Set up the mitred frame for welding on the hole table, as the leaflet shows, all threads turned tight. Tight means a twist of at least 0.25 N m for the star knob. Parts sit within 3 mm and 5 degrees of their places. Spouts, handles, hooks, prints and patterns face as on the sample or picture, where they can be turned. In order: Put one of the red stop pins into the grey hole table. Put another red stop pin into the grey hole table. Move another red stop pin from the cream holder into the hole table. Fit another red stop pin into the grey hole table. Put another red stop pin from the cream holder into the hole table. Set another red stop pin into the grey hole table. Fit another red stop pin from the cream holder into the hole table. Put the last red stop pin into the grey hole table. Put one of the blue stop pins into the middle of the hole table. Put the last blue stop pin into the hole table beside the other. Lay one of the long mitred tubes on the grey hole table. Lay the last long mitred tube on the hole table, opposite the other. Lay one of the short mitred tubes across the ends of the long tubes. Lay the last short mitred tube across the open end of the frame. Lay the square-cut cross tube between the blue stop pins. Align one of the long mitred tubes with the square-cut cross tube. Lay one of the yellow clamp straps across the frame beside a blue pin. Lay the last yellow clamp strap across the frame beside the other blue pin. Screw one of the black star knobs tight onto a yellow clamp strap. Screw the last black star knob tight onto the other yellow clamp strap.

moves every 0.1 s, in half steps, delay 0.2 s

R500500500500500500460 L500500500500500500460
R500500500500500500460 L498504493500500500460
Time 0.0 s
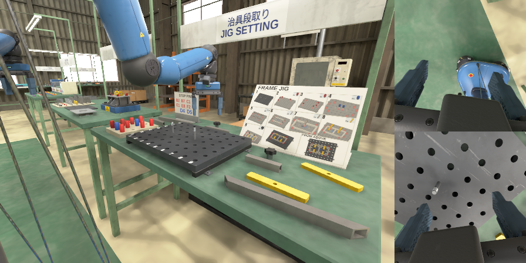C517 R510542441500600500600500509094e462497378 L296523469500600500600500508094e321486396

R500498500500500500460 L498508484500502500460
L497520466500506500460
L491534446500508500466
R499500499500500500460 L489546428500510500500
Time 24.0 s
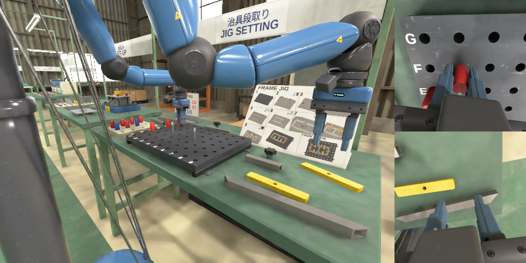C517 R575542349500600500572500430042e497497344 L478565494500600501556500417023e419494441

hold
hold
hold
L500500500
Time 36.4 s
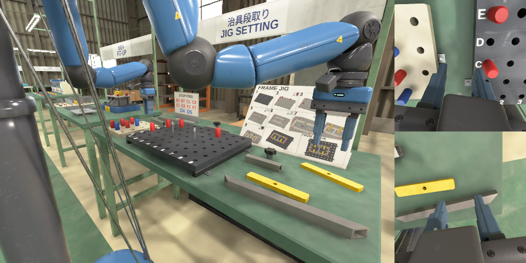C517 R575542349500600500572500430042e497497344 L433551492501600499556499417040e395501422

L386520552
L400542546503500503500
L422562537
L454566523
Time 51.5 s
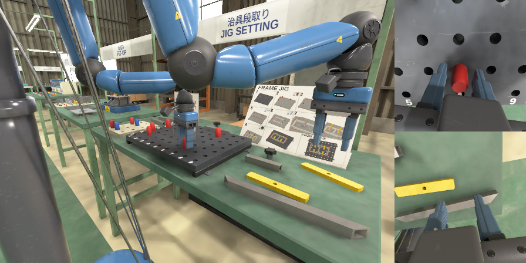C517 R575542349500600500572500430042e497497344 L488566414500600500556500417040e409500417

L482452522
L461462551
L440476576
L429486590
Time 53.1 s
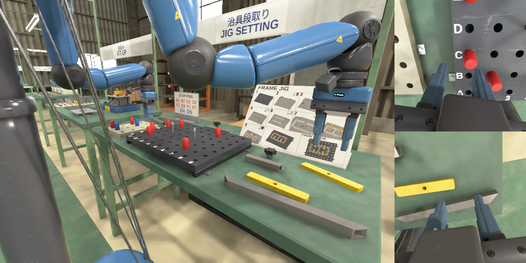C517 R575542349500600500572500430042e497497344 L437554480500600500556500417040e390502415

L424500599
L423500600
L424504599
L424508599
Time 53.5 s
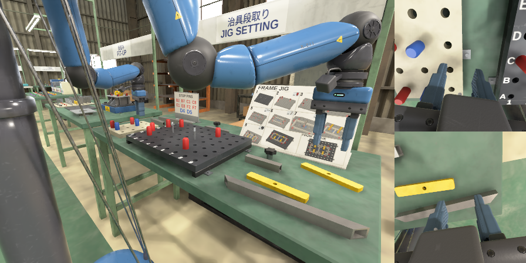C517 R575542349500600500572500430042e497497344 L420554501500600500556500417040e395501424

L428518594
L438536581
L454550561
L476556532
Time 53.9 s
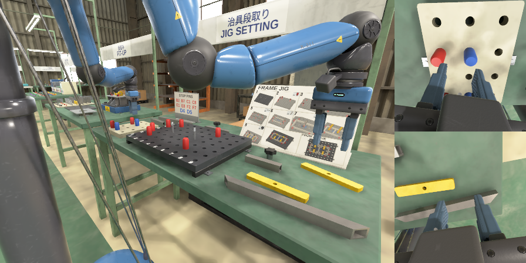C517 R575542349500600500572500430042e497497344 L405557522500600500556500417040e395499441

L492554512
L500544503
L501528499
hold
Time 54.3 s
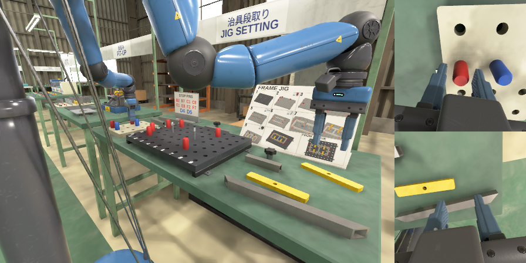C517 R575542349500600500572500430042e497497344 L400569528500600500556500417040e394496449

L500502500
hold
hold
L500500500501500499460
hold
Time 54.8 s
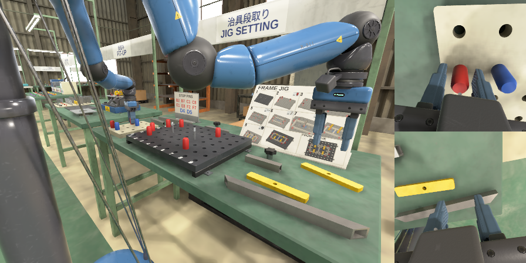C517 R575542349500600500572500430042e497497344 L400571528499600500556501417040e394496450

L500500500500500500500
hold
hold
hold
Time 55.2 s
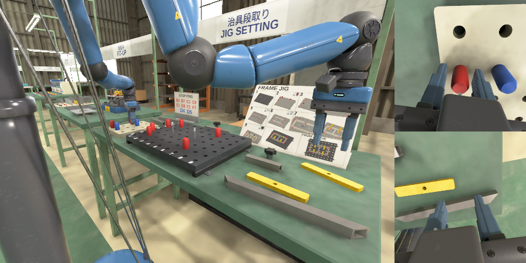C517 R575542349500600500572500430042e497497344 L400571528500600501556501417038e394496450

hold
hold
L500492500
L500480500
L501460499
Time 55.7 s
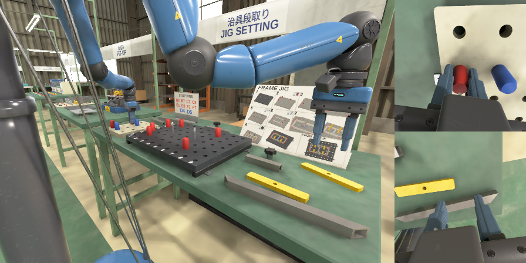C517 R575542349500600500572500430042e497497344 L400571528500600501556501417023e394496450

L501436496
L512420484
L536414462
L556422440
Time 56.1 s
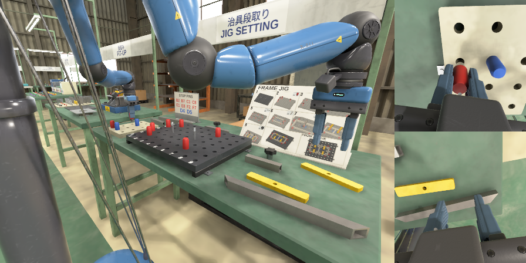C517 R575542349500600500572500430042e497497344 L400561527500600501556501417023e394496448

L572448423
L583472411
L587488407
L587498406
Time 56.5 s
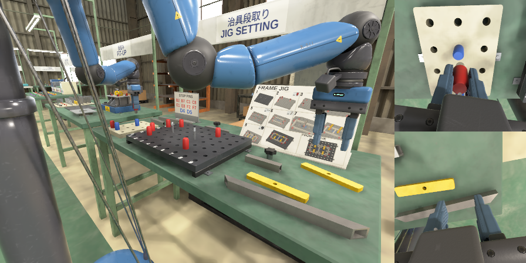C517 R575542349500600500572500430042e497497344 L414547514499600501556501417023e396499438

L587502406
L587500406
L586500405
L586500405
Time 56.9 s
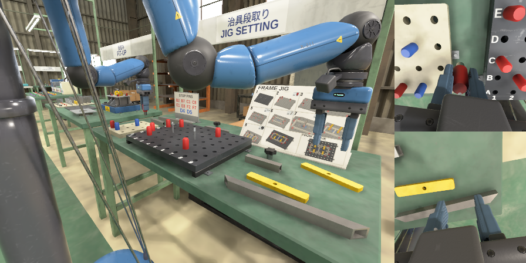C517 R575542349500600500572500430042e497497344 L433546493499600501556501417023e396501425

L587500407
L587502407
L589502405
L589500405
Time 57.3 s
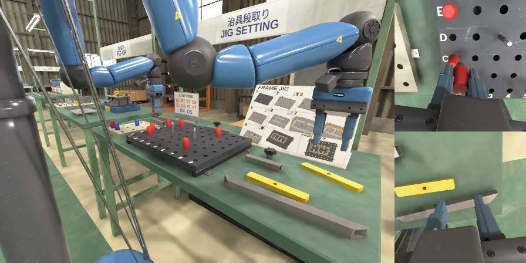C517 R575542349500600500572500430042e497497344 L451546473499600501556501417023e394502419

L587500407
L587500407
L589500405
L589500405
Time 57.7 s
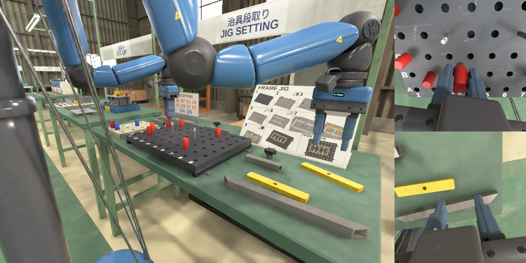C517 R575542349500600500572500430042e497497344 L470546453499600501556501417023e398501420

L589502405
L589506408
L589516408
L579530415
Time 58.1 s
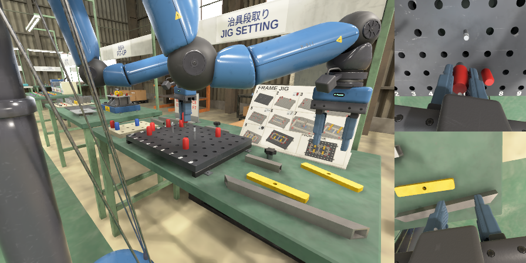C517 R575542349500600500572500430042e497497344 L489546432499600501556501417023e410500420

L559546434
L540554458
L519546480
L505530494499500499500
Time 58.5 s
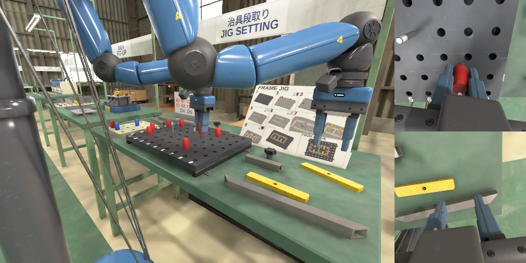C517 R576542349500600500572500430042e497497344 L504554416499600501556501417023e424496417

L500514500
hold
hold
L501502499
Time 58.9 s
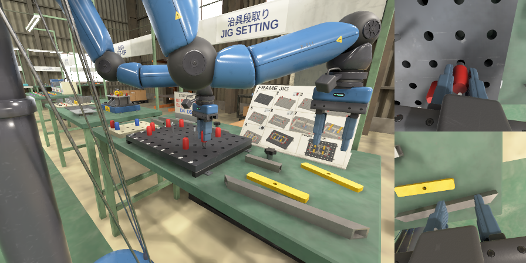C517 R575542349500600500572500430042e497497344 L506560415500600500556500417023e426495416

L501506499
L499512499
L499514499
L500518500
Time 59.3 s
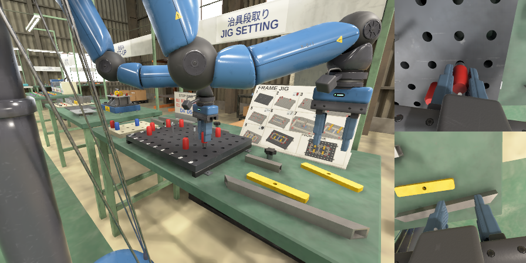C517 R575542349500600500572500430042e497497344 L506561415500600500556500417023e427495416

L500520500
L500518500
L500514500
L500508500
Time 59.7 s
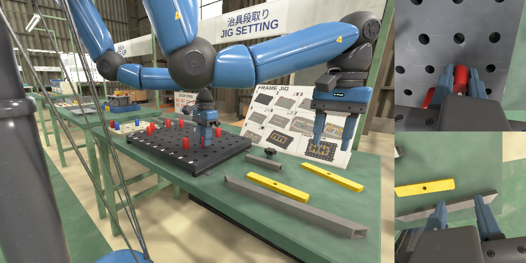C517 R575542349500600500572500430042e497497344 L506565415500600500556500417023e427495416

hold
hold
L500498500
hold
hold
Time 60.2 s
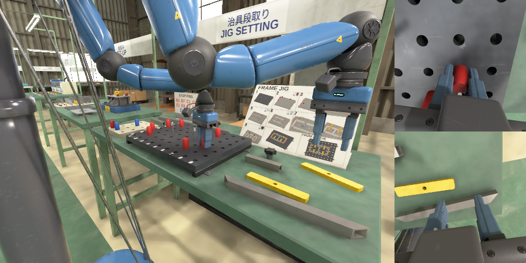C517 R575542349500600500572500430042e497497344 L506567415500600500556500417023e428494416

hold
L500500500500500500517
hold
hold
hold
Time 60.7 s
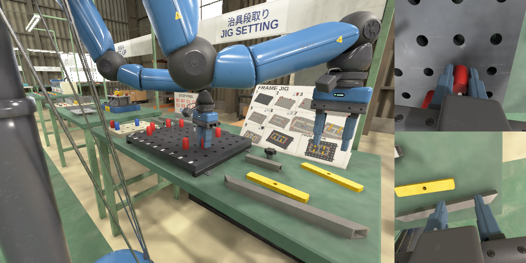C517 R575542349500600500572500430042e497497344 L506567415500600500556500417023e428494416

hold
hold
L499494499
L499482499
